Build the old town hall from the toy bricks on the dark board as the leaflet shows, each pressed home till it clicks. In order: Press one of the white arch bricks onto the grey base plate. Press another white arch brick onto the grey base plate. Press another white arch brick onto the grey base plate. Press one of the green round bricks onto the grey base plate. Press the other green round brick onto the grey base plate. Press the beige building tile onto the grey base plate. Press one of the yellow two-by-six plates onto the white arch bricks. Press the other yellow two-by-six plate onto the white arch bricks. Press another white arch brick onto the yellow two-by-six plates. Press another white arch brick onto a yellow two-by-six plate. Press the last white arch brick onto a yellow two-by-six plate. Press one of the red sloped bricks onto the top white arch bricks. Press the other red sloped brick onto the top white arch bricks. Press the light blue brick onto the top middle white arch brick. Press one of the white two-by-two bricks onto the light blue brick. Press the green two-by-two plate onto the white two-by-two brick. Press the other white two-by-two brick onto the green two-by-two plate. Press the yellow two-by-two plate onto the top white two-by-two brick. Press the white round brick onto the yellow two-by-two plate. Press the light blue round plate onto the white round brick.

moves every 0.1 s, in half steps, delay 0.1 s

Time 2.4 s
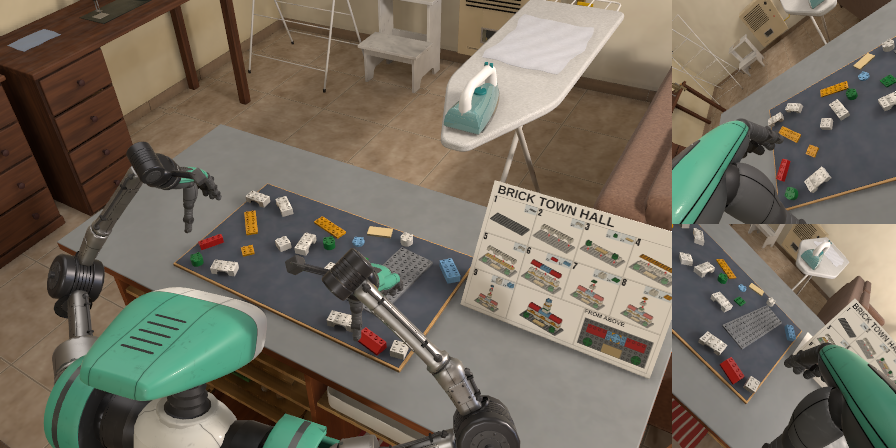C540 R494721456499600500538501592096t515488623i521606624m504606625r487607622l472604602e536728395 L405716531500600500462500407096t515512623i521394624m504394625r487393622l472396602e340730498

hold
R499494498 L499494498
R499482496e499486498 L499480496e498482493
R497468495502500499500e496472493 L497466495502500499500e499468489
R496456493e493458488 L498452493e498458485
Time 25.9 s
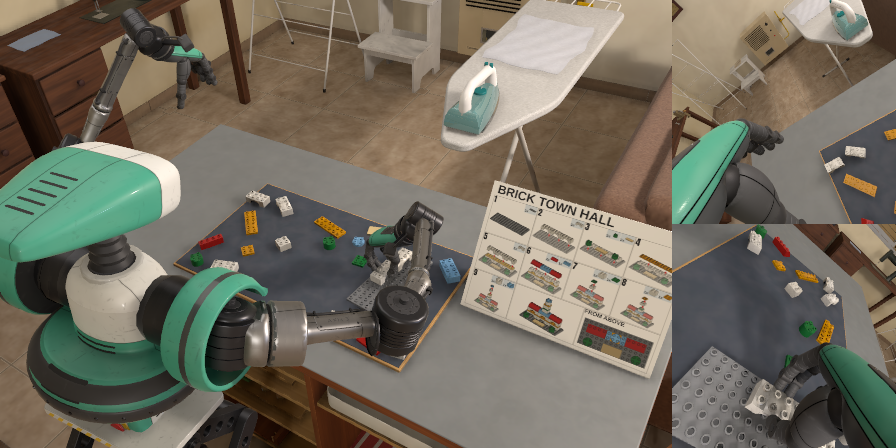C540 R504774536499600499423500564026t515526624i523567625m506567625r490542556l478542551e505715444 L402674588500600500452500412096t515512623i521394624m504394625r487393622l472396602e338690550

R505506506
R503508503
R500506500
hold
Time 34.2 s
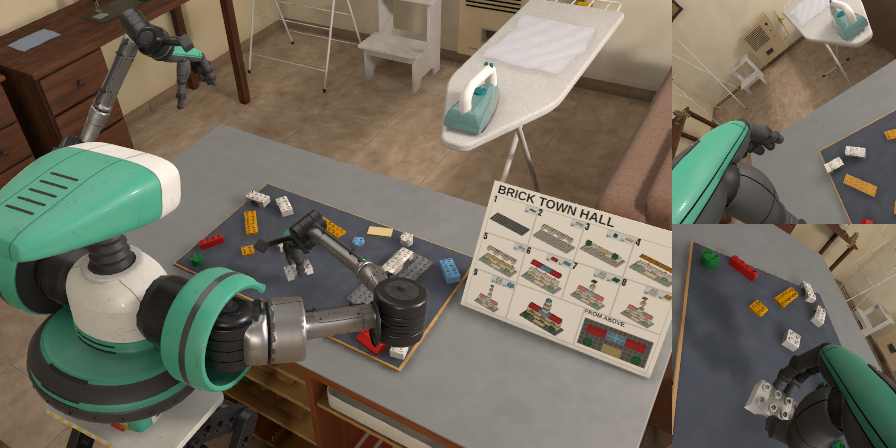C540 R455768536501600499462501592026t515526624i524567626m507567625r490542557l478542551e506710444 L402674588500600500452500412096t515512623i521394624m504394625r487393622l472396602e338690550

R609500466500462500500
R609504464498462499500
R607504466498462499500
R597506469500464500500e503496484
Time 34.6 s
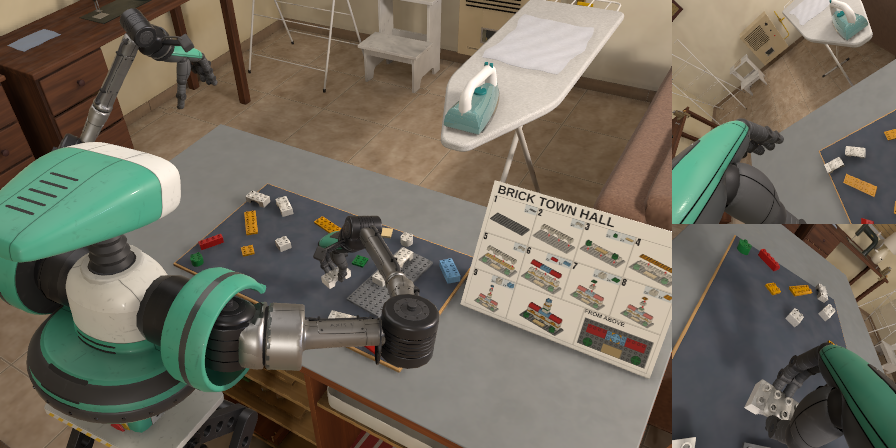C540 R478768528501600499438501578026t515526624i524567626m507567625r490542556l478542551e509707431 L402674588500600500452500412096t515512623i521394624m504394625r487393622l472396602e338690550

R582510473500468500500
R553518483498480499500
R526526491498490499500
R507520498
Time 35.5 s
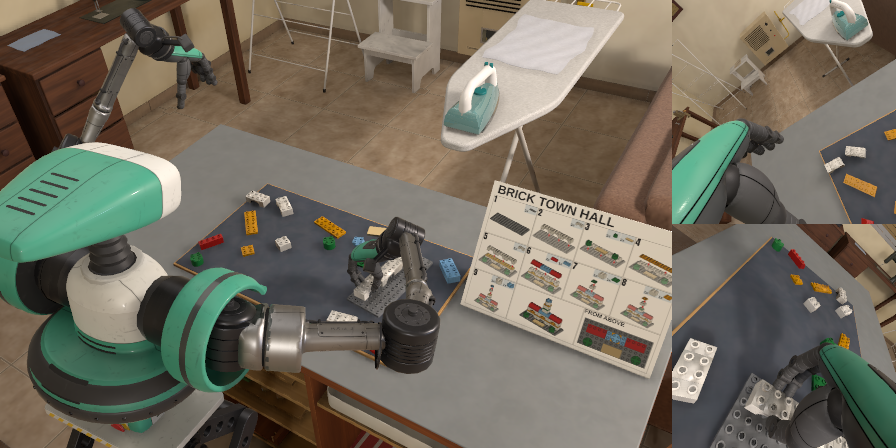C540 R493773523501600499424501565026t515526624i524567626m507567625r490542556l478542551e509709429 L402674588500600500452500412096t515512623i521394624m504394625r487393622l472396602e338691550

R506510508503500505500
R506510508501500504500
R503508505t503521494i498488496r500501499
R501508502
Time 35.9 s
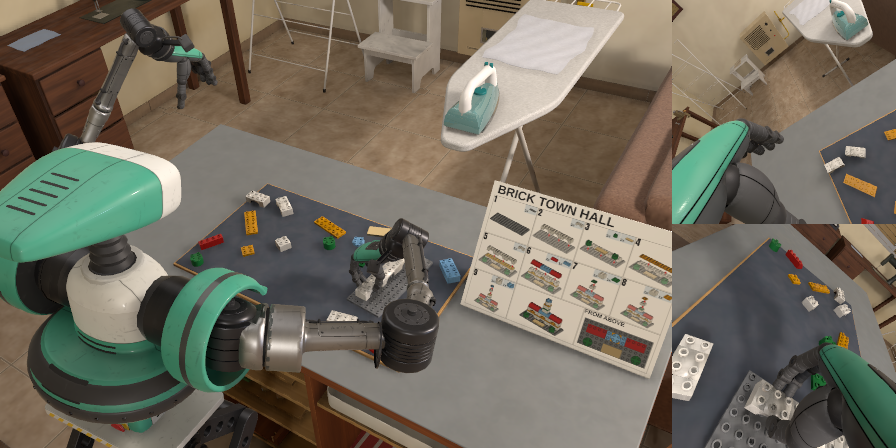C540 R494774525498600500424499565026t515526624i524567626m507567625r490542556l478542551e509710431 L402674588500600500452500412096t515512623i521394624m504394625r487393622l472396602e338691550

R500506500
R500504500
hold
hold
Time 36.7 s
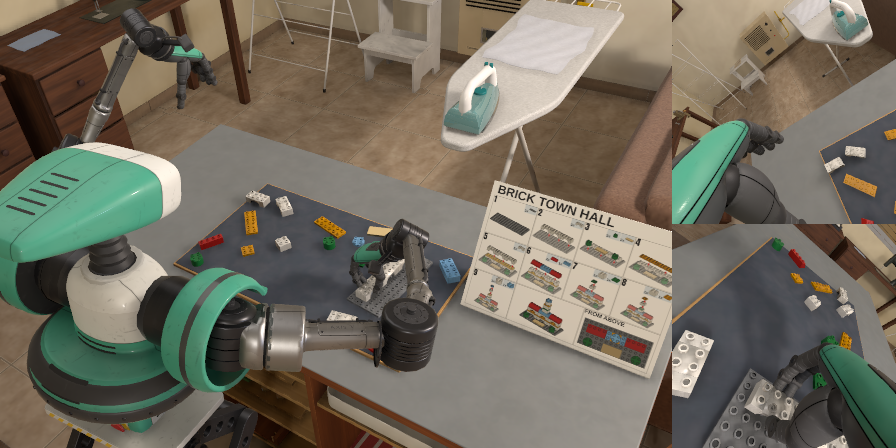C540 R494776525498600499423500563026t516525624i524566626m507566625r490543556l478542551e508710432 L402674588500600500452500412096t515512623i521394624m504394625r487393622l472396602e338691550

Rt503525492i498487496m499488495
R500506500t503529490i498485495m499486494
R500512500i498484495m499485494
R500514500
R501514498m499486495
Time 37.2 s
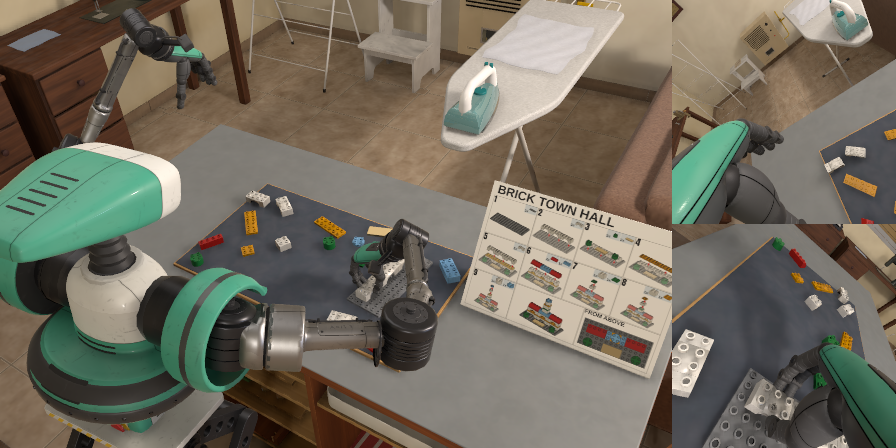C540 R494776525498600499423499564026t516525624i524566625m507566625r490543556l478542551e508711432 L402674588500600500452500412096t515512623i521394624m504394625r487393622l472396602e338690550

R501516498
R500516500
R500516500
R501516498
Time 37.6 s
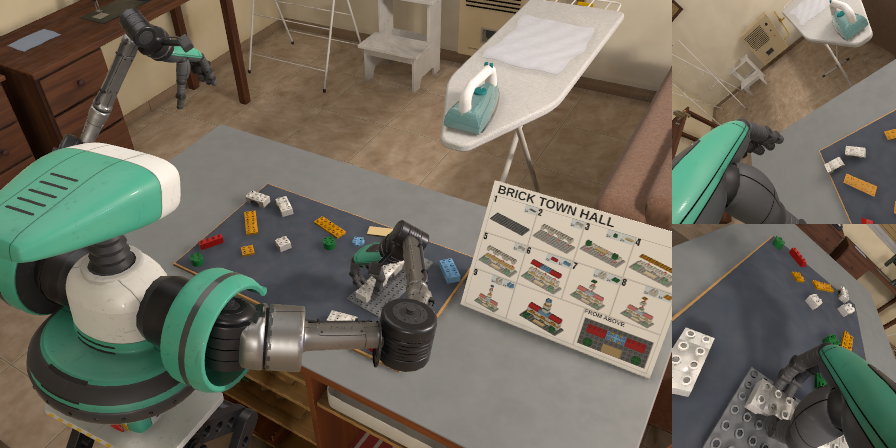C540 R494777525499600499423499564026t516525624i524566625m507566625r490543556l478542551e508711433 L402674588500600500452500412096t515512623i521394624m504394625r487393622l472396602e338691550

hold
R501516498499500502500
hold
hold
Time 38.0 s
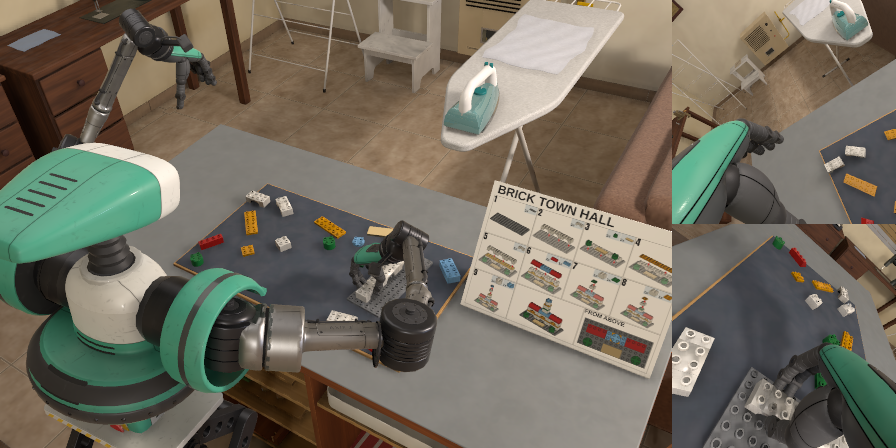C540 R494777525498600499423499564026t516525624i524566625m507566625r490543556l478542551e508711432 L401674588500600500452500412096t515512623i521394624m504394625r487393622l472396602e338691550

R501508498t502523494i498489497m499489497
R501500498500500500500t501508498i499496499m500496499
R501500498t500499500i500501500m500500499
Rt500499500m500501500
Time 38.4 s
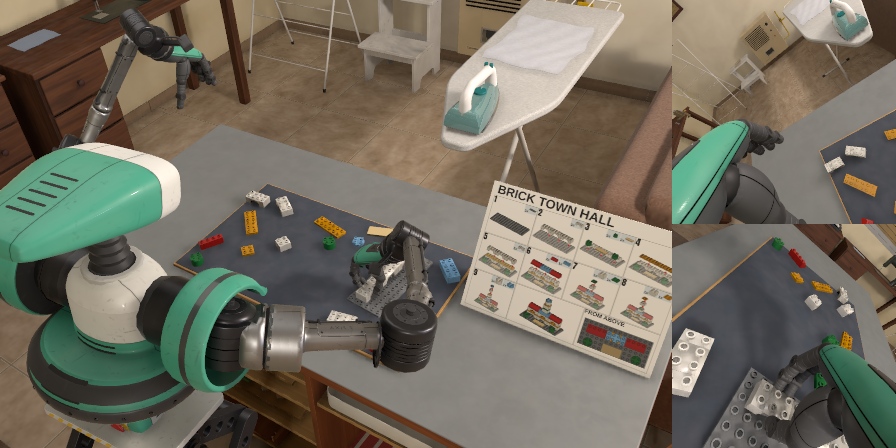C540 R494777525498600500423499564027t516525624i524567626m507567625r490543556l478542551e508711432 L402674588500600500452500412096t515512623i521394624m504394625r487393622l472396602e338691550

Rt500498500i500501500m500502500
Rt500498500i500502500m500502500
Rt500497500i500503500m500502500
Rt500498500
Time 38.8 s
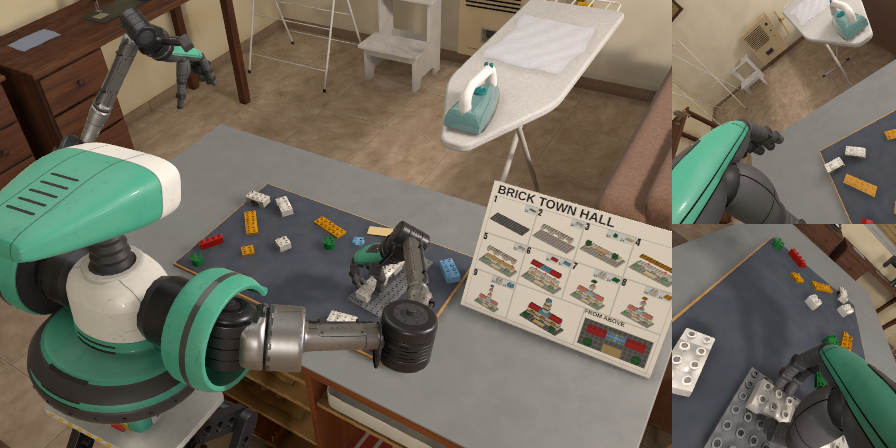C540 R494777525498600500423499564032t516522624i524569626m507569625r490543556l478542551e508711432 L402674588500600500452500412096t515512623i521394624m504394625r487393622l472396602e338691550

Rt500499500m500501500r500499502l500499501
R498496499t500499500i500502500m500503500r500498504
R498482499t500496500i500505500m499506500r500499503l501498505
R493466502t500497500r500499506l500499504
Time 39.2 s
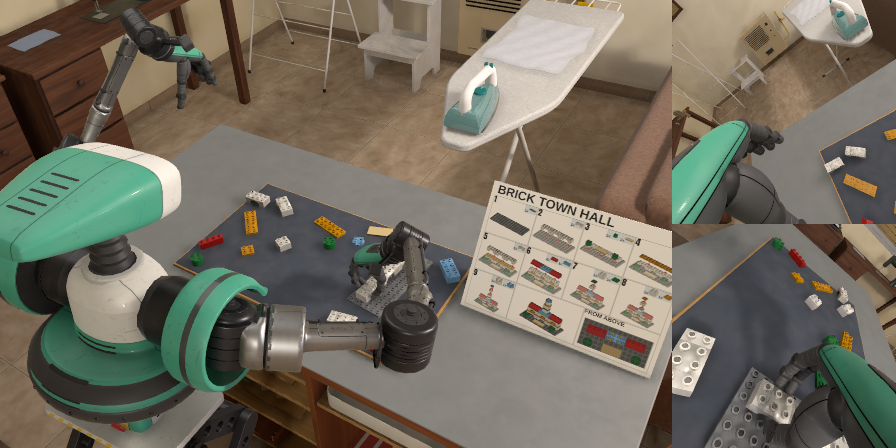C540 R494776525498600500423499564037t515520624i524572626m507572625r490541558l478541552e508711432 L402674588500600500452500412096t515512623i521394624m504394625r487393622l472396602e338691550

R465460510500502500500
R433462521500504500500r500500504l500500502
R409472531500506500500r500500502
R398482534500506500500r500500502l501500502e496492532
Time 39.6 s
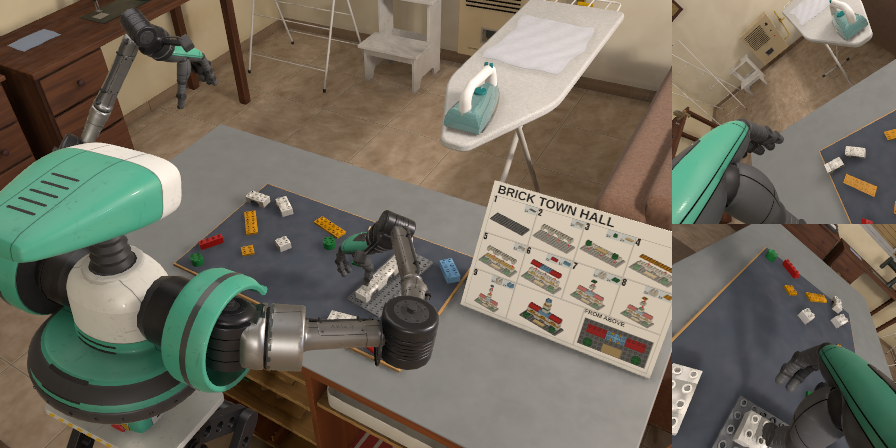C540 R485769528498600500424499565043t515518624i524576626m506576625r490541564l478540557e509709432 L402674588500600500452500412096t515512623i521394624m504394625r487393622l472396602e338691550

R393486534500506500500
R393488534500508500500l500500502
R391492534500508500500r500499501
R391492534502506501500
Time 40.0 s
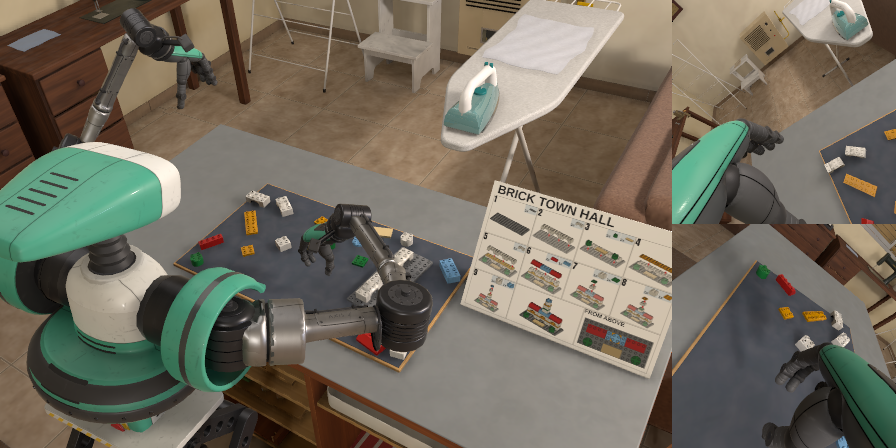C540 R463766535498600499428499569043t515518624i524576626m506576625r490541565l478540559e507709441 L402674588500600500452500412096t515512623i521394624m504394625r487393622l472396602e338690550

R393494534502506501500e478496564
R393496534500506500500
R393496534501508498500
R393500534501508498500
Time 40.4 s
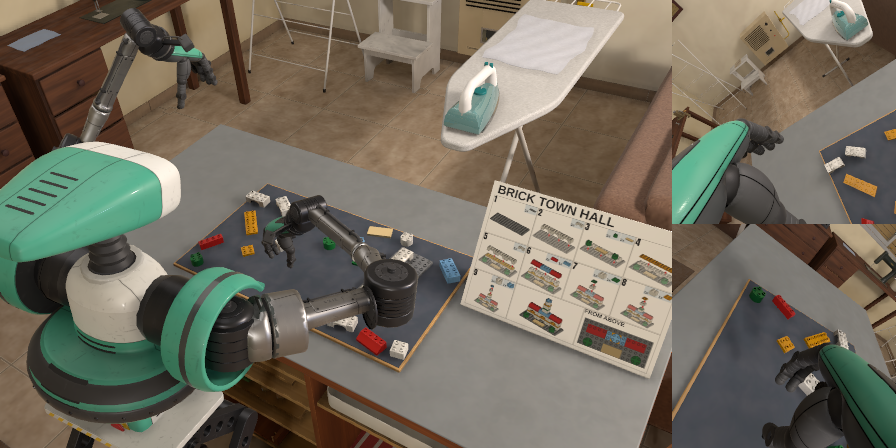C540 R440765543499600499431499572043t515518624i524576626m506576625r490540566l478540559e503708454 L402674588500600500452500412096t515512623i521394624m504394625r487393622l472396602e338690550

R393502534502506501500
R393504534502506501500e449502572
R391506534502508501500
R393508534500508500500
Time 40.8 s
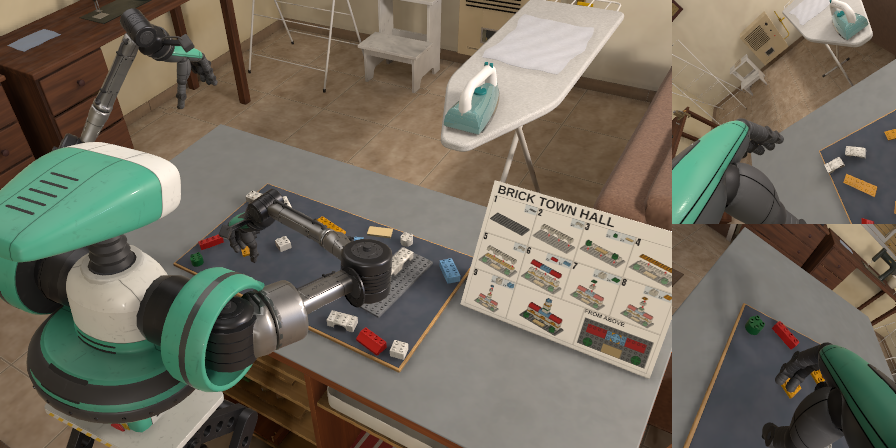C540 R418766551499600500435500576043t515518624i524576626m506576625r490540566l478540559e493710470 L402674588500600500452500412096t515512623i521394624m504394625r487393622l472396602e338690550

R393510534500506500500
R396512533502506499500
R403512531502506499500e422504551
R417512527502506501500
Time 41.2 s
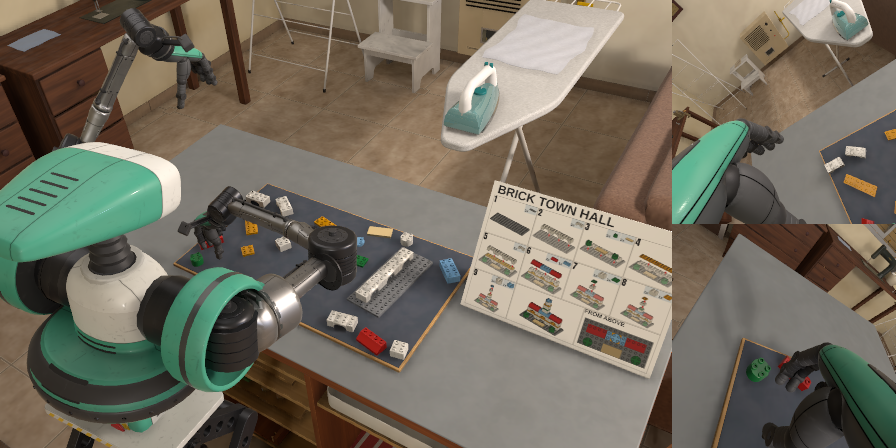C540 R393769559500600500439500579043t515518624i524576626m506576625r490540566l478540559e473712487 L402674588500600500452500412096t515512623i521394624m504394625r487393622l472396602e338690550

R442514520500504500500
R465518512
R486512506502502501500
hold
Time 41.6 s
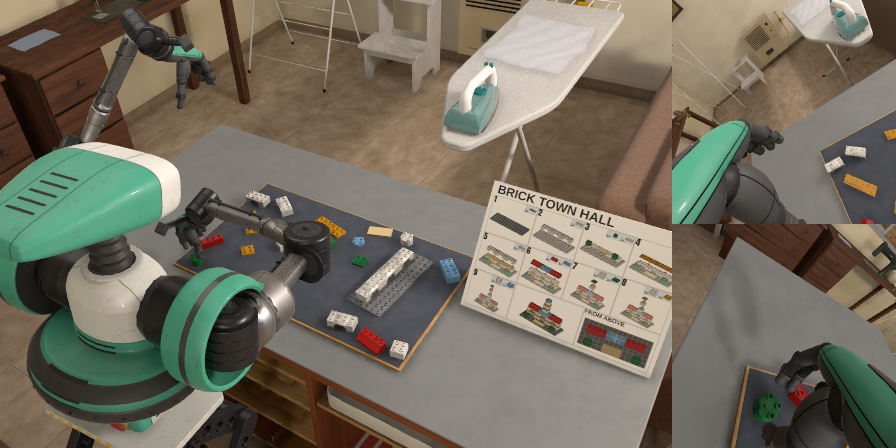C540 R384772562500600499440500580043t515518624i524576626m506576625r490540566l478540559e465713490 L402674588500600500452500412096t515512623i521394624m504394625r487393622l472396602e338690550

R500500500
hold
R500502500
R502512501
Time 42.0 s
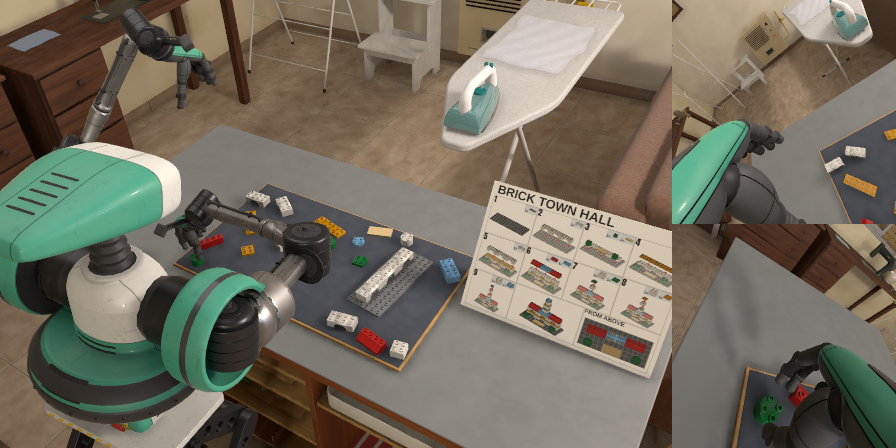C540 R384772562500600500440499580043t515518624i524576626m506576625r490540566l478540559e464713491 L402674588500600500452500412096t515512623i521394624m504394625r487393622l472396602e338690550

R503524503499500498500
R502530501
R500526500500500500500
R500518500
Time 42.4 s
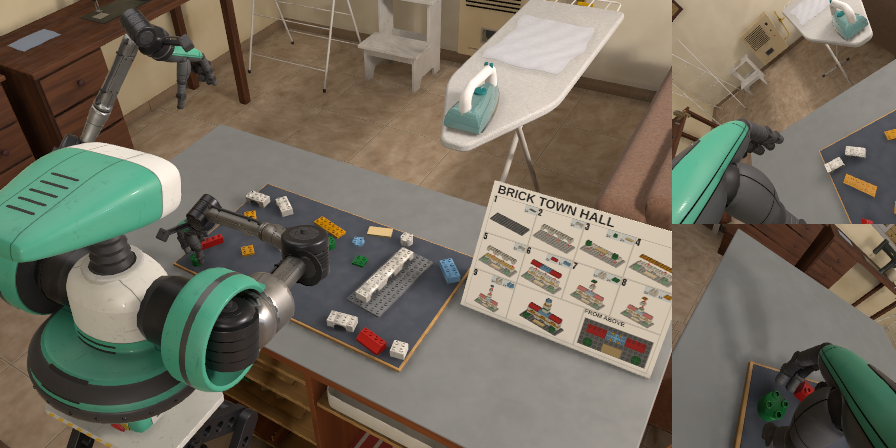C540 R384777562501600500440501580043t515518624i524576626m506576625r490540566l478540559e463715490 L402674588500600500452500412096t515512623i521394624m504394625r487393622l472396602e338691550

R502510501
hold
hold
Rt500503500i500496500m500497500
Rt500509500i500491500m500492500
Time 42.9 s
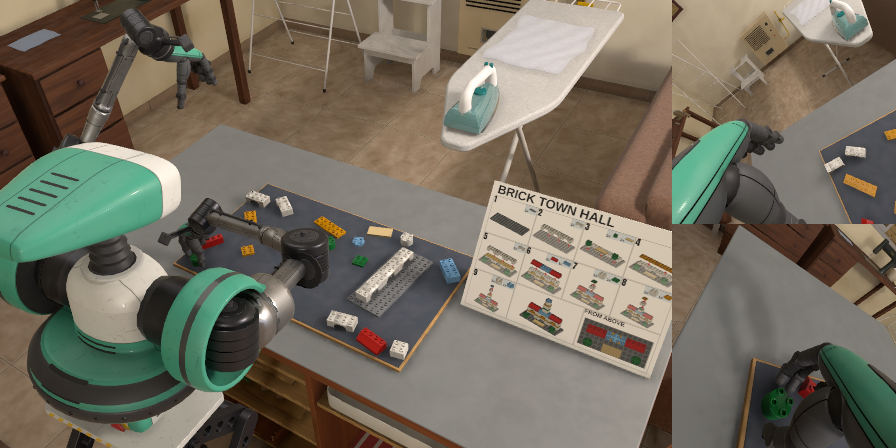C540 R384779563500600500440500580043t515518624i524576626m506576625r490540566l478540559e463717490 L402674588500600500452500412096t515512623i521394624m504394625r487393622l472396602e338691550

Rt500512500i500487500m500488500
Rt500512500i500487500m500488500
Rt500504500i500498500m500495500
Rt500507498i499496498m500498498r500500499
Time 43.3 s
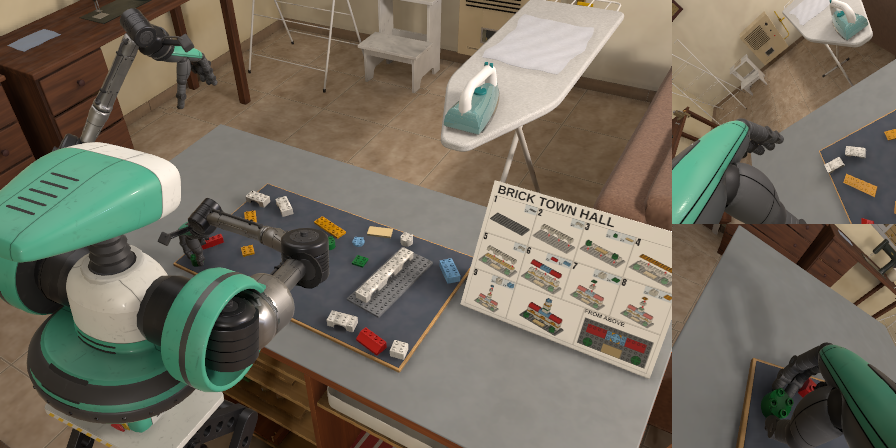C540 R384779563500600500440500580026t515525625i525566626m506567626r490540566l478540559e463717490 L402674588500600500452500412096t515512623i521394624m504394625r487393622l472396602e338691550

Rt501515495i498493497m500495497r500500497l501500498
Rt502521493i498489497m500491496
R500498500r500500497l501501497
R507486496500502500500t502520494i498488497m499490496r500500497
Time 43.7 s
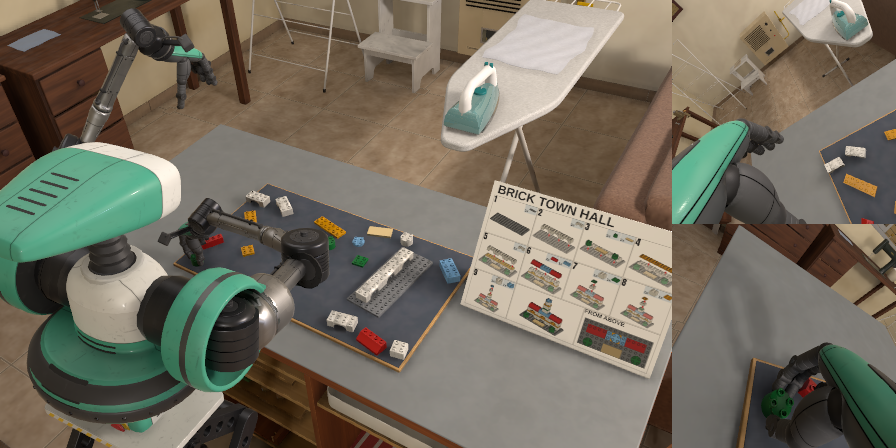C540 R384779562500600500440500580025t515527624i524566626m506567625r490540564l479540558e463717490 L402674588500600500452500412096t515512623i521394624m504394625r487393622l472396602e338691550

R519474491500506500500r500500497l500500498
R548472481500514500500r500500497l500500498e547482483
R574478470500520500500e568482468
R593480462500524500500r500501497l500501498e580486456
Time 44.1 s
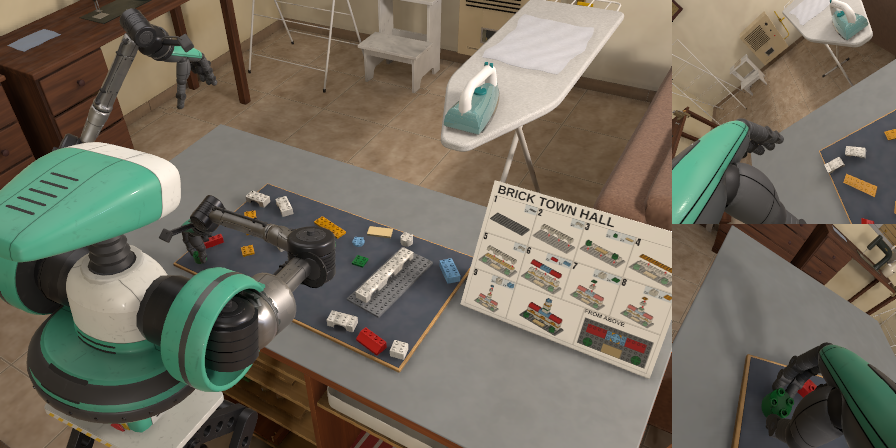C540 R389775561500600500445500583024t515527624i524566626m506566625r490540560l479540555e468715488 L402674588500600500452500412096t515512623i521394624m504394625r487393622l472396602e338690550

R600480459498526499500e581488447
R603480458498526499500e576488442
R601482458498526499500r499501498l500501498e571486438
R601484458498526499500e566488434
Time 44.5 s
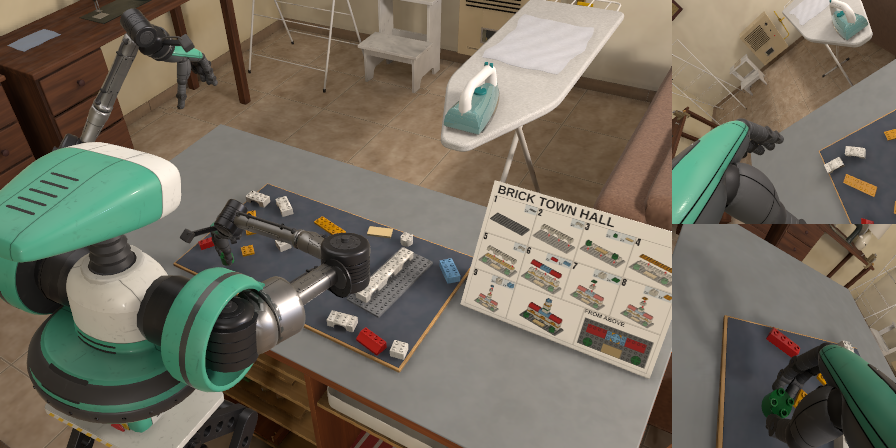C540 R409771552500600500461500592024t515527624i524566626m505566625r490541558l478541553e485712478 L402674588500600500452500412096t515512623i521394624m504394625r487393622l472396602e338690550

R601486458498526499500e559488430
R603486458499528498500r500502499e554486426
R603488458499528498500e549486423
R603492458498526499500e543488419
